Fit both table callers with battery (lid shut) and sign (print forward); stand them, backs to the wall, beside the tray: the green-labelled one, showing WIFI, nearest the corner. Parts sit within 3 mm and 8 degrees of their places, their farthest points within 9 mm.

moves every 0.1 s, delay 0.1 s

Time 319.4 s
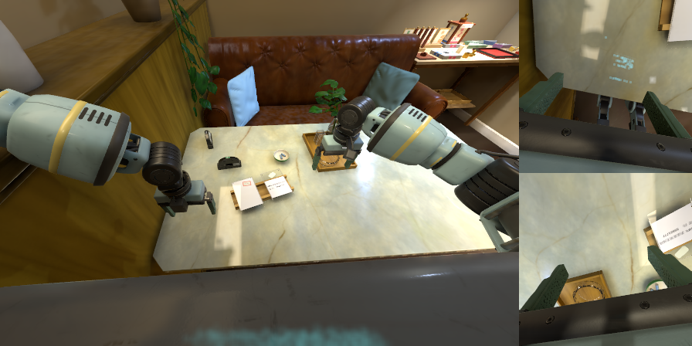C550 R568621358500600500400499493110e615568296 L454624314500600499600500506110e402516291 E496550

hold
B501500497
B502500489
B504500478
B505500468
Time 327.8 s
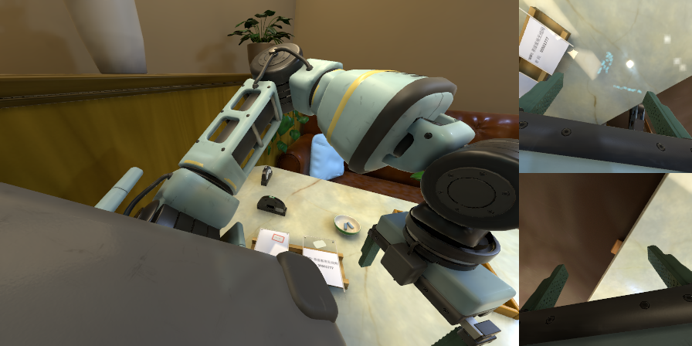C530 R613575180500600500481500598110e571553123 L555578287499600501519501402110e514504350 E579530

L500502516500501500500e494520517
L500503531500503500500e486533528
L500504544500503500500e478542533
L500504552500503500500e472547533
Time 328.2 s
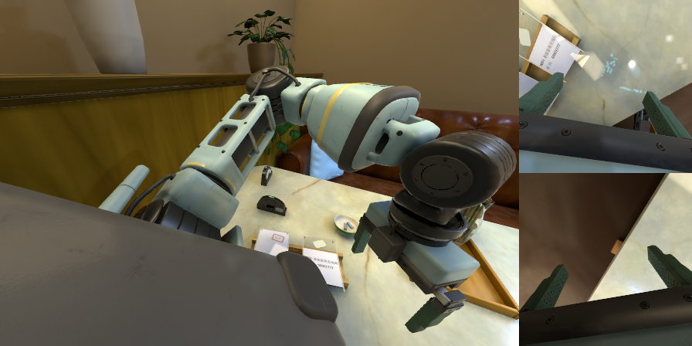C530 R613575180500600500481500598110e571553123 L555579299499600500515500401110e508517360 E579530

L500505555500504500500e470545527
L500505555500504500500e469540521
L500505555501503500500
L500504555501503500500
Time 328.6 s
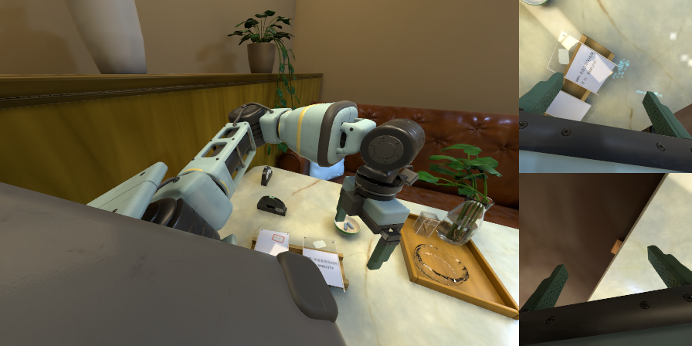C530 R613575180500600500481500598110e571553123 L555581322499600500510500401110e495534370 E579530

L500504554501504500500
L500504554500504500500
L500504555500504500500
L500505555501504500500
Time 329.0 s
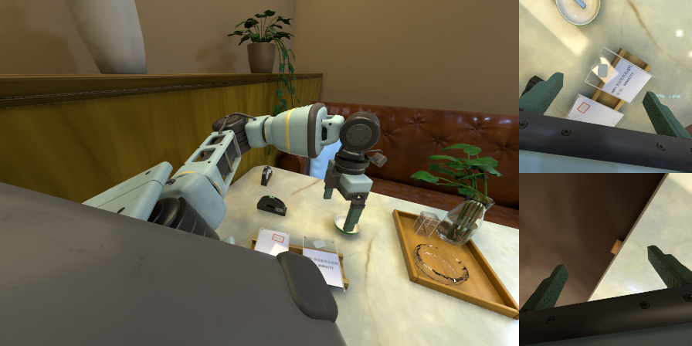C530 R613575180500600500481500598110e571553123 L555583346499600499504499400110e484540373 E579530

L500505554501504500500
L498504553500503500500
L495504552500503500500
L488504551501504499500
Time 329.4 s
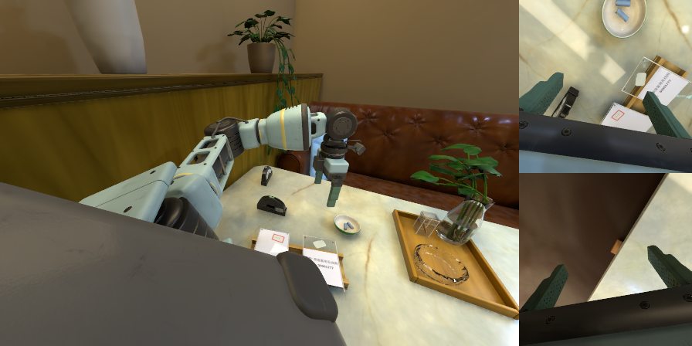C530 R613575180500600500481500598110e571553123 L554584369499600499499499400110e479543373 E579530

L481503548501504499500
L475502547501504500500
L472503546501504500500
L471503546500504500500
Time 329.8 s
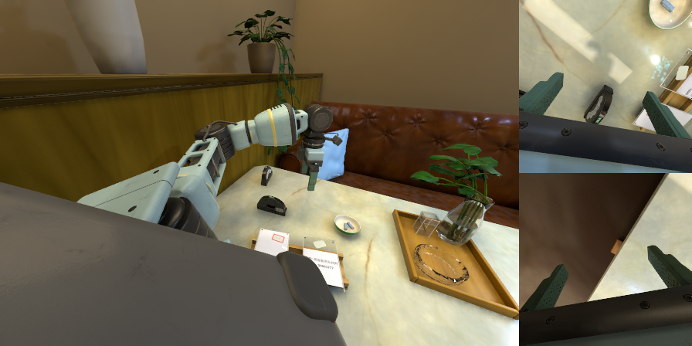C530 R613575180500600500481500598110e571553123 L545586390500600500493500400110e470546374 E579530

L471503546500504500500
L472503546501503500500
L472503546501503500500
L471503545500504500500
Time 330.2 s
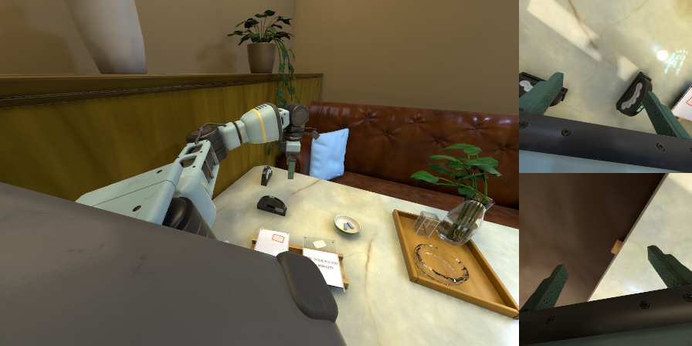C530 R613575180500600500481500598110e571553123 L532587410500600499488499401110e466547373 E579530

L471503546500504500500
L471503546501504500500
L472504545501504500500
L475505542501504500500
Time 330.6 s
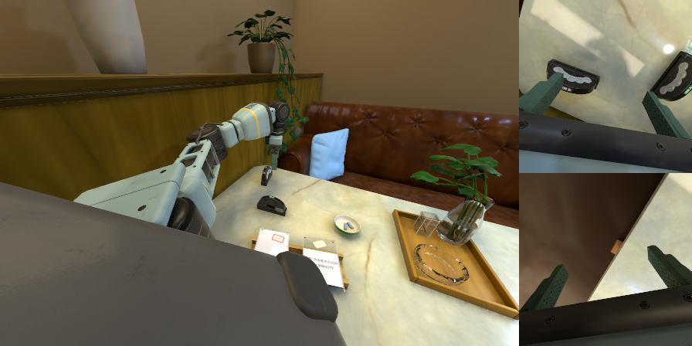C530 R613575180500600500481500598110e571553123 L520588429500600499482499402110e469547373 E579530

L478508537501504500500
L486516525501505500500
L493522513501506500500
L498521506501505500500
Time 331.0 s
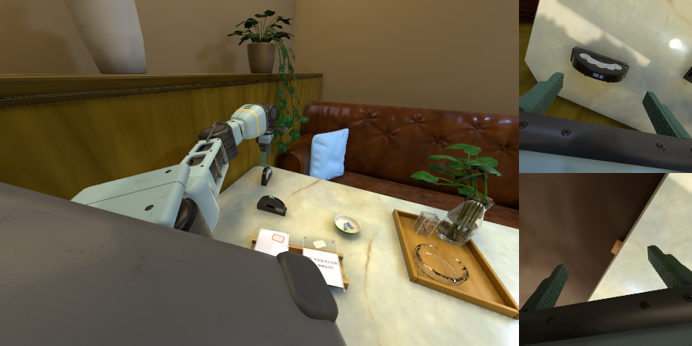C530 R613575180500600500481500598110e571553123 L513595441500600499474499403110e475546374 E579530

L500515502501503500500
L501508500
hold
hold
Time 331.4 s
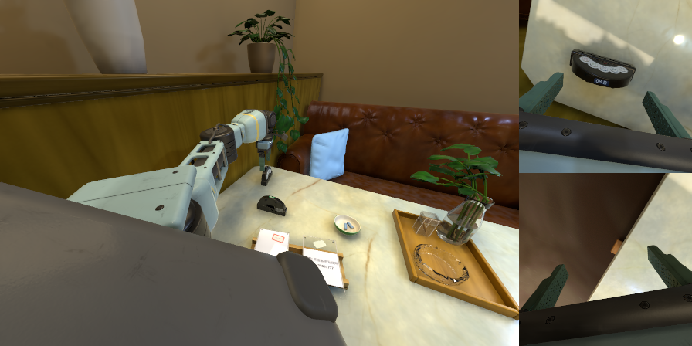C530 R613575180500600500481500598110e571553123 L513599441500600500472500404110e475547374 E579530

hold
L503506501500502500500
L505514503500503500500
L505523503500503500500
L503529502
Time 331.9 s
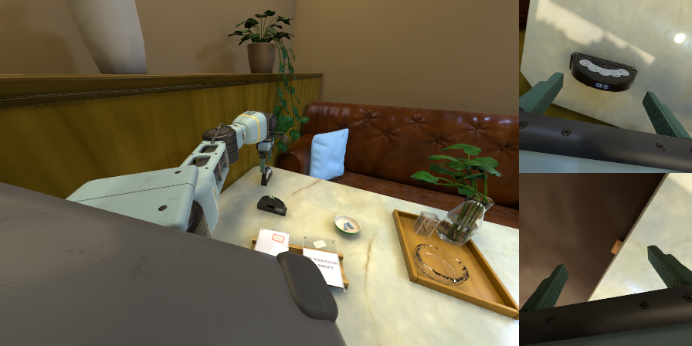C530 R613575180500600500481500598110e571553123 L514603442500600500469500405110e478549374 E579530

L502526501500501500500
L500519501
L500512500
L500507500
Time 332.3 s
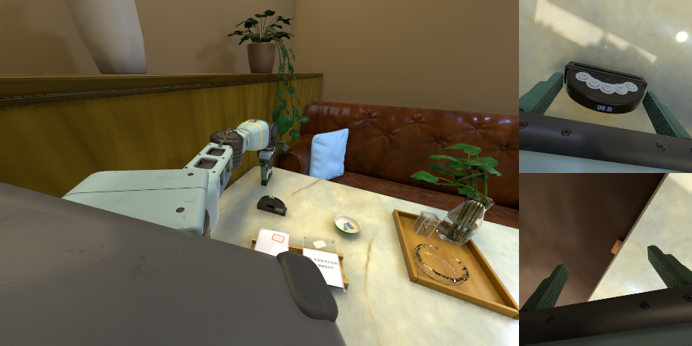C530 R613575180500600500481500598110e571553123 L514613442500600499468499405110e480551374 E579530

hold
L500501500
L500500500500500500460
L500500500500500500460
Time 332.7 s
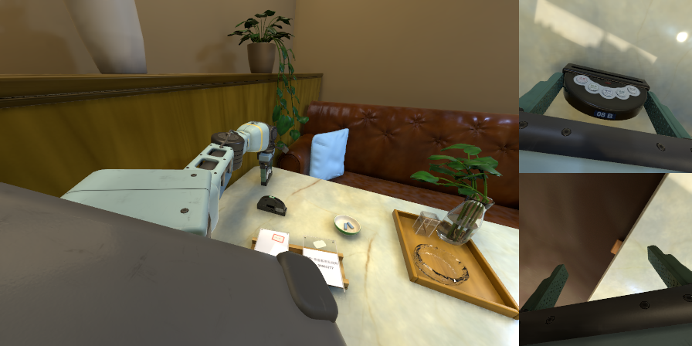C530 R613575180500600500481500598110e571553123 L515614442500600500468500405108e480552374 E579530

L500500500500500500490
L500500500500500500490
L500500500500500500490
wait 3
L499492496500499501500
L498482492499497501500
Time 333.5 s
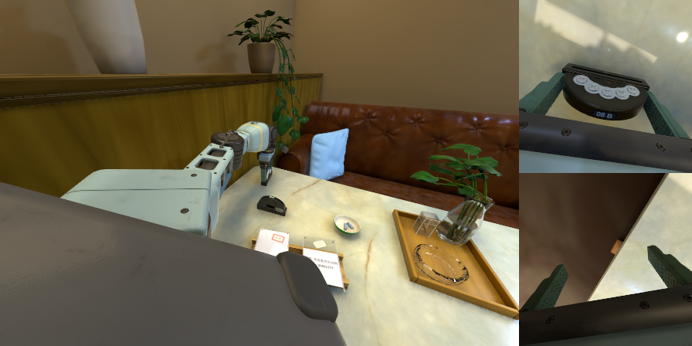C530 R613575180500600500481500598110e571553123 L515614442500600500468500405107e479551374 E579530

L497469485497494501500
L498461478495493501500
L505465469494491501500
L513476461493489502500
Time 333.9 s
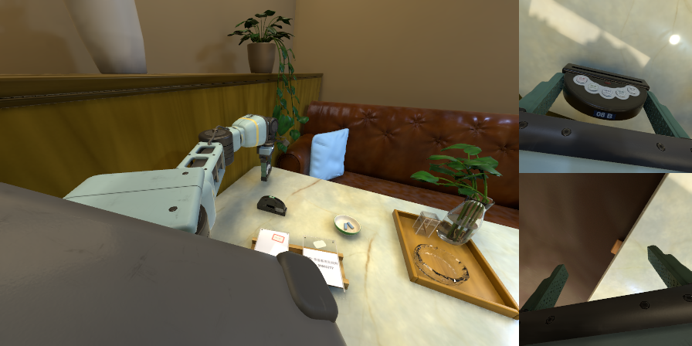C530 R613575180500600500481500598110e571553123 L514601435499600495477495403107e470548373 E579530

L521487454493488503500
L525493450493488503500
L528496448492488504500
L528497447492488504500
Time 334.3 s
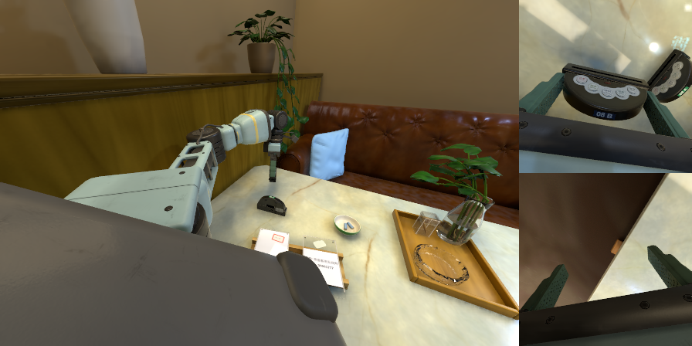C530 R613575180500600500481500598110e571553123 L523595415496599486494486401107e466548373 E579530

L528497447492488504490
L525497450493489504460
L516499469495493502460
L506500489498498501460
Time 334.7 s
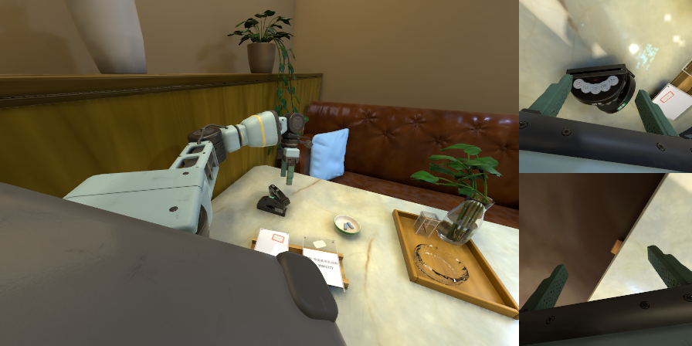C530 R613575180500600500481500598110e571553124 L533594394493597476512477403073e467548373 E579530

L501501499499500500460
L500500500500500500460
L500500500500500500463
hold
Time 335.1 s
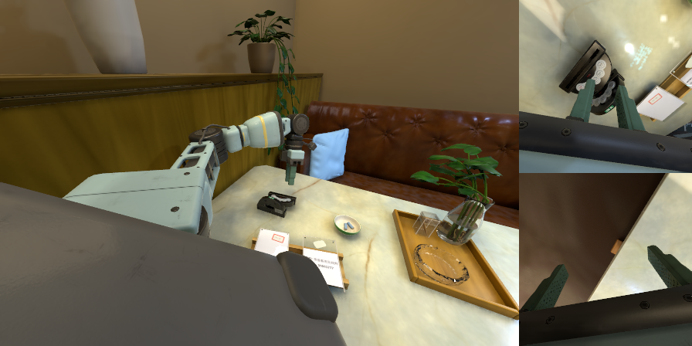C530 R613575180500600500481500598110e571553123 L534594393493597475513476404015e468548373 E579530

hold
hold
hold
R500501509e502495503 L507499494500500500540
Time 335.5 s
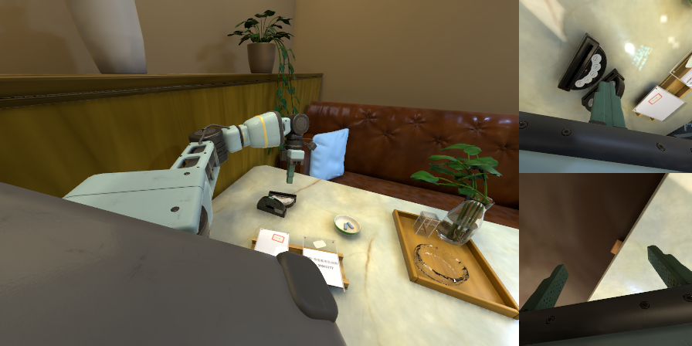C530 R613575180500600500481500598110e571553123 L534594393493597475512476404000e468548373 E579530

R500503519e505490508 L516499487500500500540
R500504533e509485516 L529498477500500500540
R500506544e511480522 L538497469500500500540
R499507550e512476528 L543497464500500500540
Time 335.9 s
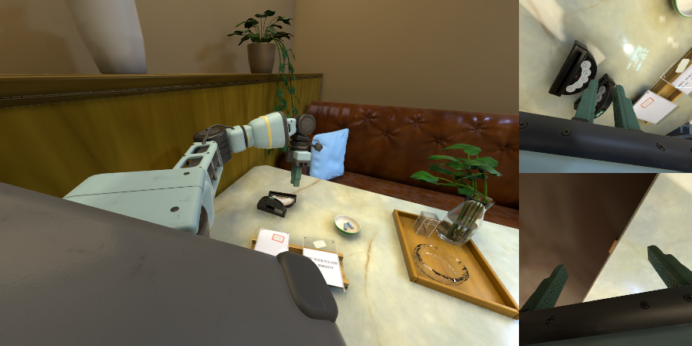C530 R613577190500600500481500598110e575546130 L542593386493597475512476404036e475548374 E579530

R499507551e512476533 L544497464500500500540
R499507551e512485537 L544497463500500499540
R499508551e512496541 L544497463500500499538
R499507550e510500542 L544496464
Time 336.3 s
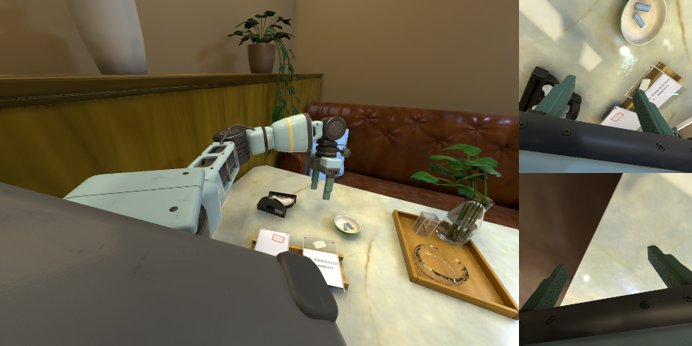C530 R612580212499600500481500598110e580540146 L561592370493597476512477404094e491548372 E579530

R500507547 L542496466
R500505537 L532497474
R499504525 L521499483
R499501512 L510499491
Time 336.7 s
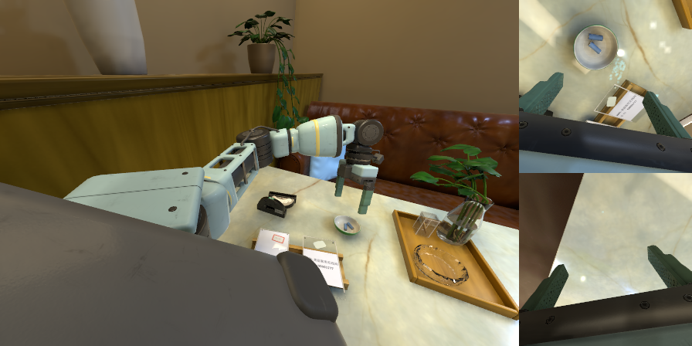C530 R612583230499600500481500598110e583541161 L577591357494597476512477404110e504548369 E579530

hold
hold
hold
hold
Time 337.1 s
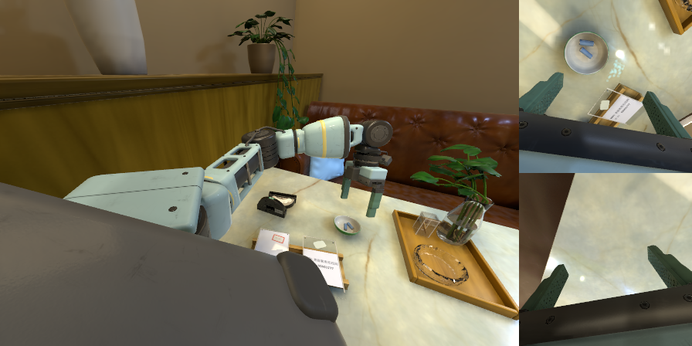C530 R612583232500600500481500598110e583541161 L578591355494597476512477404110e505548369 E579530

hold
B501499502
B502497508
B504493517
B506490527
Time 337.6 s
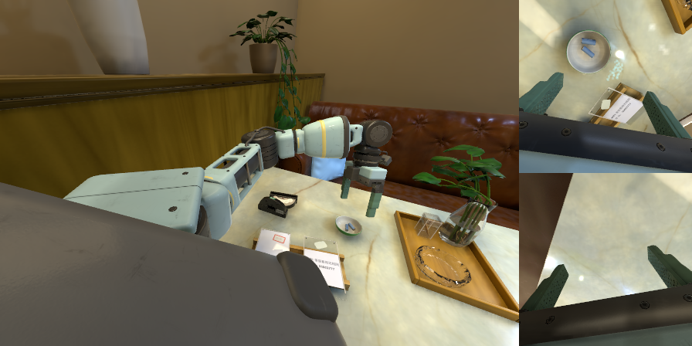C530 R612583232500600500481500598110e583541161 L578591355494597476512476404110e505548368 E579530

B509486536
B511483544
B514481551
B515478558
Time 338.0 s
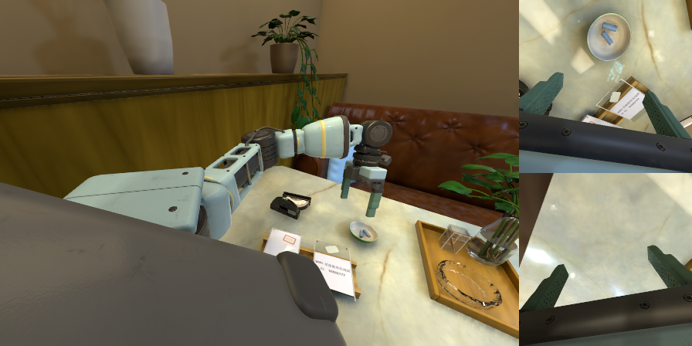C530 R612583232500600500481500598110e583541161 L578591355494597476512477404110e505548369 E579530

B517476565
R500500500 B518474570
B520472574
B521471578
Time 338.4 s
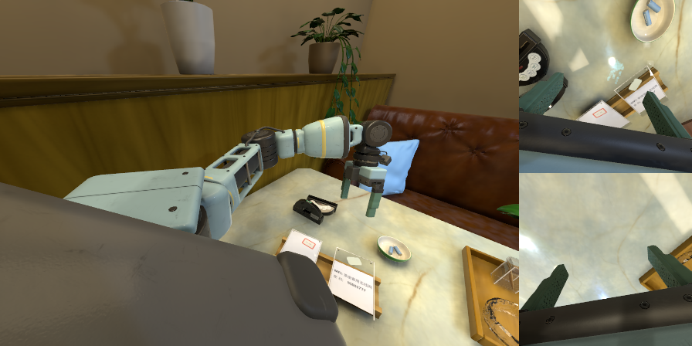C530 R612583232500600500481500598110e583541161 L578591355494597476512476404110e505548369 E579530

B522470581
B522470582
B522470583
B522470582
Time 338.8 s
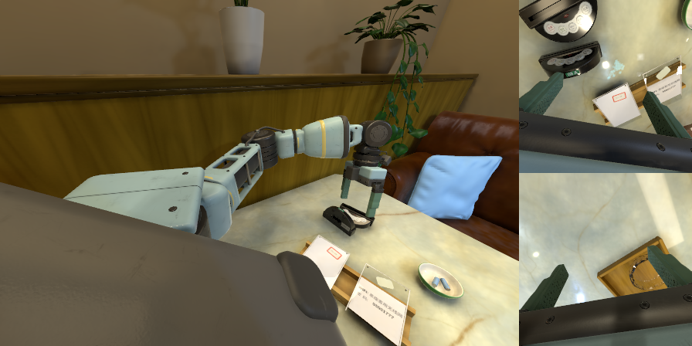C530 R612583232499600500481500598110e583541162 L578591355494597476512477404110e505548369 E579530

B522470580
B521471577
B519473574
B518475570
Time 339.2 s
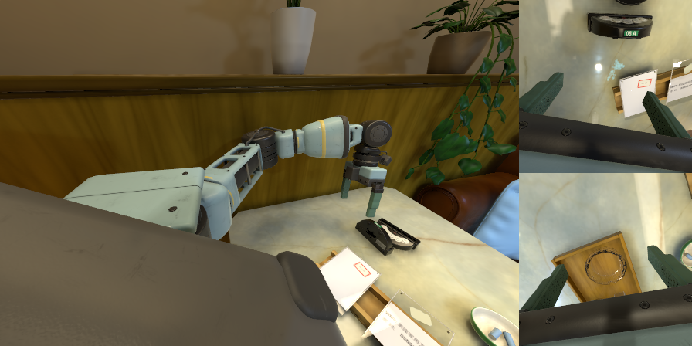C530 R612583232499600500481500598110e583541162 L578591356494597476512477404110e505548369 E579530

B517476564
B515478557
B513481549
B510485542
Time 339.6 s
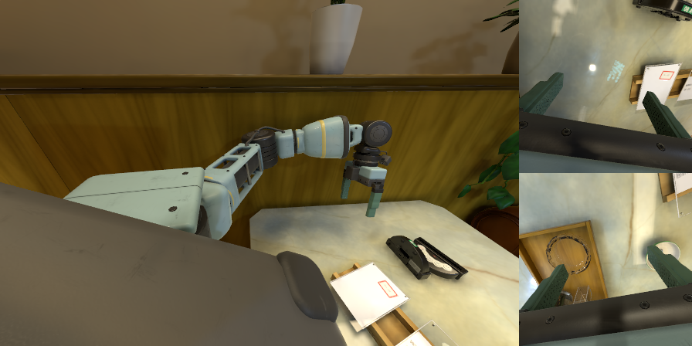C530 R612583232499600500481500598110e583541162 L578591356494597476512477404110e505548369 E579530

B508488534
B506491525
B504494516
hold
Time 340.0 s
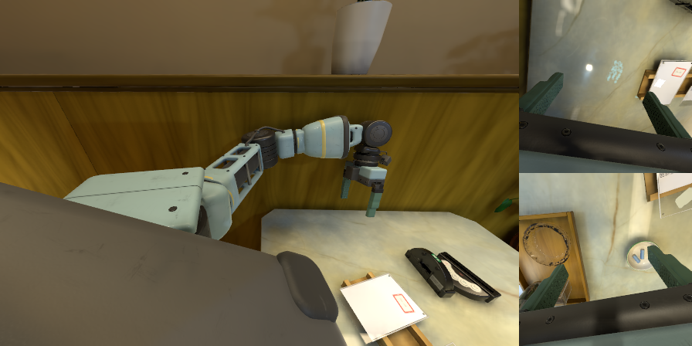C530 R612583232499600500481500598110e583541162 L578591356494597476512477404110e505548369 E579530

hold
hold
hold
hold
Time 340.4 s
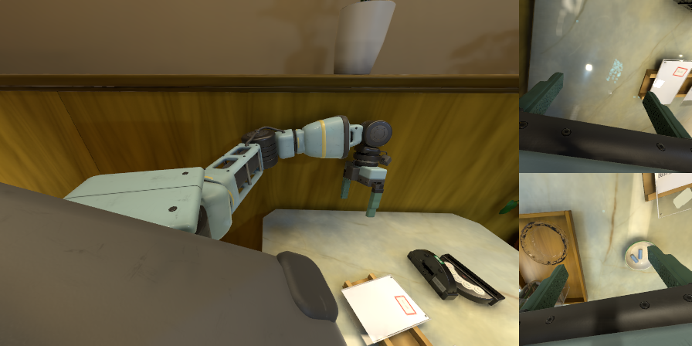C530 R612583232500600500481500598110e583541162 L578591355494597476512477404110e505548369 E579530

E499500
E487502
E462507
E430514
E397522
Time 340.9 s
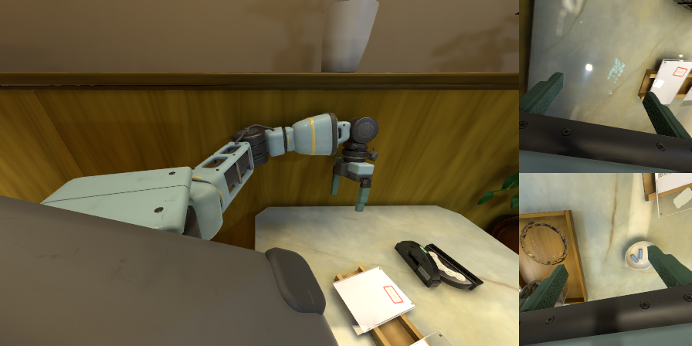C531 R611583246500600500468500595110e591541172 L562590364497597475524477406110e487548368 E572531

E371527
E355530
E350531
E356530
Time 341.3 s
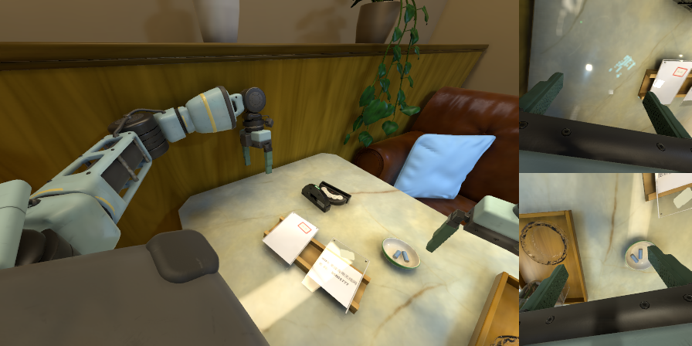C538 R586581303500600500421500562110e609538231 L480588375511597478572477435110e415545337 E538538

E372527
E399521
E434514
hold
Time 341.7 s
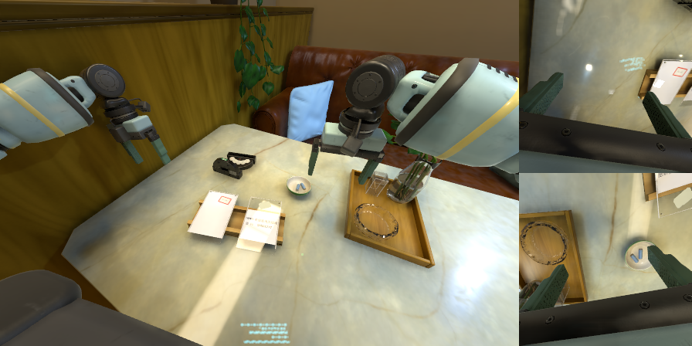C544 R544579334500600500402500518110e598537280 L416586348520597485594477476110e377544285 E511544

hold
hold
hold
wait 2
R500500501500500500460 L501500501
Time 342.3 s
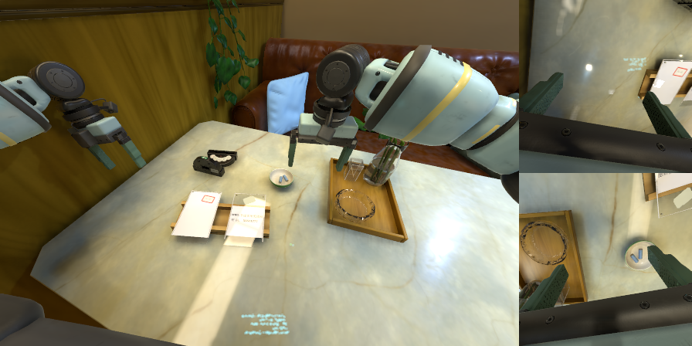C545 R539579336500600500401500514110e596536285 L411586344521597486595477480110e375543279 E508545

R498502503500500500460 L507500504501500501500
R495506507500501500460 L515500508501501502500
R490511515500502500460 L528499516502502503500
R486514521500503500460 L539498524503502504500
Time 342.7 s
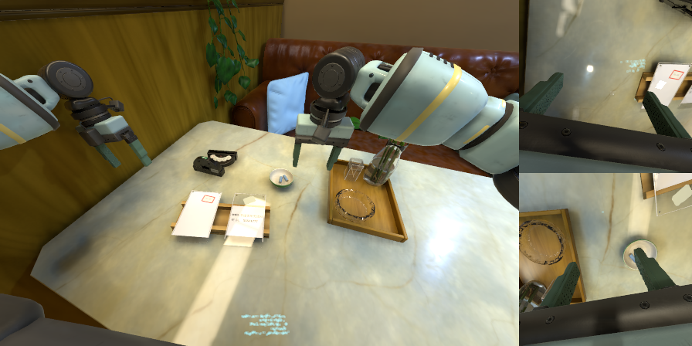C545 R537581339500600500401500515061e592538287 L417586348518598488595479478110e379543283 E508545

R483517524500503500460 L546498528504503505500
R483518525500503500467 L548499528504503505500
R483517525501504500500 L549499528504503505500e541493529
R483517525501504500500 L548499528505503505500e544491528
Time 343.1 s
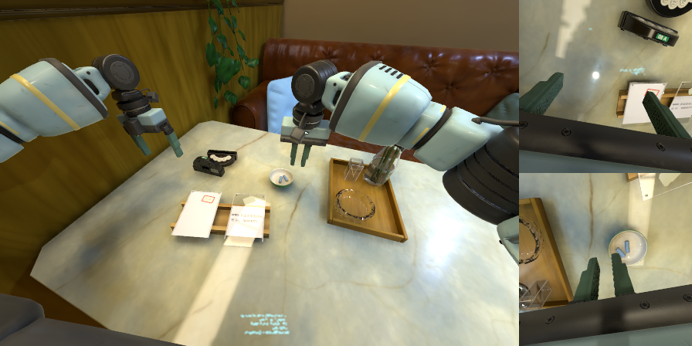C545 R529588350500600499402500520014e578541290 L438585359511599492596488473110e395542296 E508545

R484518524501503500500 L546500526505503505500
R485520522500503500500 L541504523504503505500
R490523515500503499500 L528513517503502505500
R494525508501502499500 L515521510503502504500
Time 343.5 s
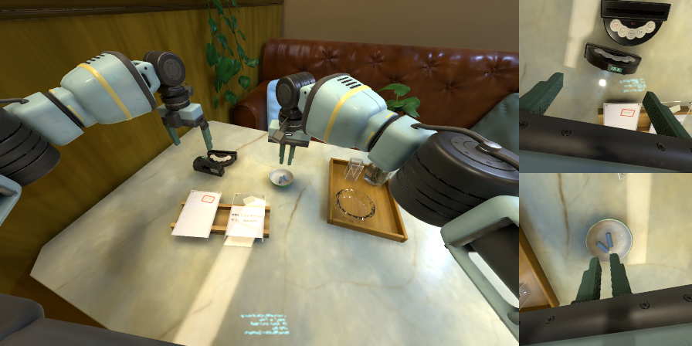C545 R523597358500600499403500525014e561544292 L455587369503600498595497469110e412540305 E508545

R498521504501502500500 L505522504
R499514502 L501516501502501501500
R500507500 L500508500
hold
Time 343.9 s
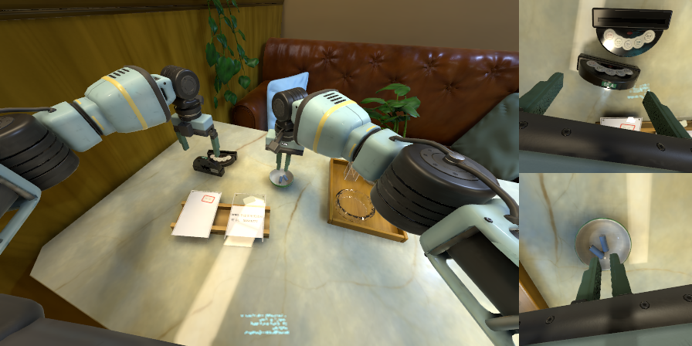C545 R523604359500600500404500526014e560548292 L456595370500600500595500467110e413544305 E508545

L500500500
hold
R499501499 L500501500
R498507494 L501506500
R497514489 L503514500499500501500
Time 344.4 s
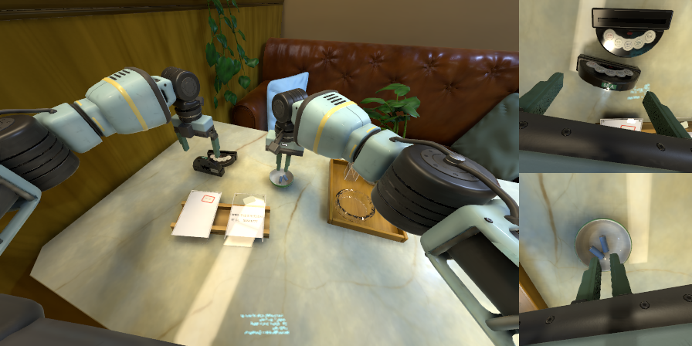C545 R523604359500600500404500526014e561548292 L456595370501600500595500467110e413544305 E508545

R497520490500499500500e513508499 L504524499
R498522494 L503530499
R499518498 L501528500
R500511499 L500521500e501506500
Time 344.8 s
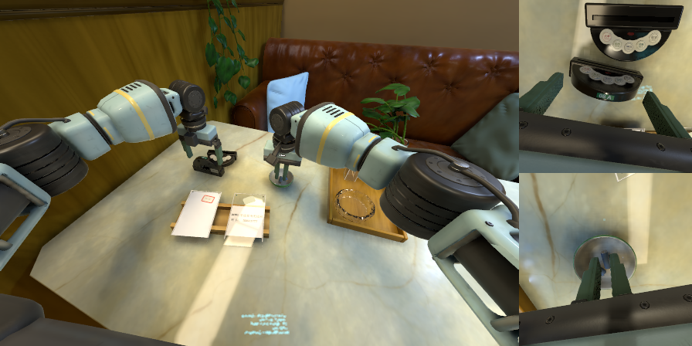C545 R521612355500600500403500526014e565552291 L457605370500600499595500467110e415550306 E508545

R500504500 L500513500
L500507500
R500500500 L500504500
hold
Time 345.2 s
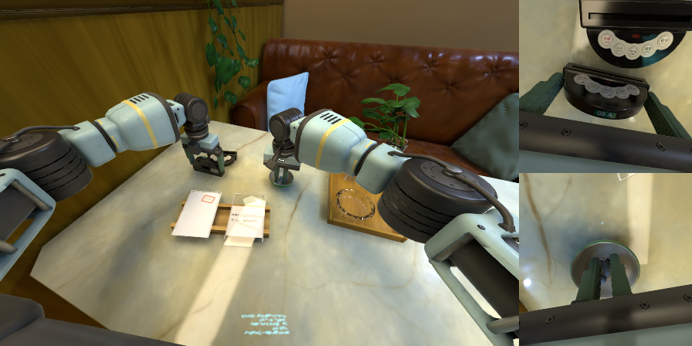C545 R521614355500600500403500526014e564553291 L458610370500600499595500467110e415551306 E508545

hold
R500500500500500500486 L500501500500500500460
L500501500500500500460
L500501500500500500460
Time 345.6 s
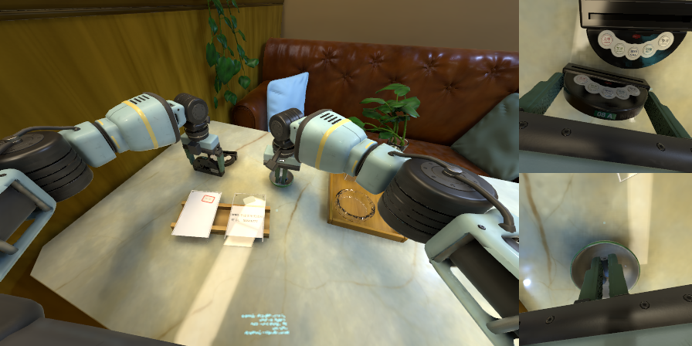C545 R521614355500600500403500526009e565553291 L458610370500600500595500467107e415551306 E508545

L500501500500500500490
L500501500500500500490
L500501500500500500490
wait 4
R500495501500499500500 L499493496499498499500
R500488501501497501500 L499484492499497498500
R499478500501494501500 L499469487498495497500
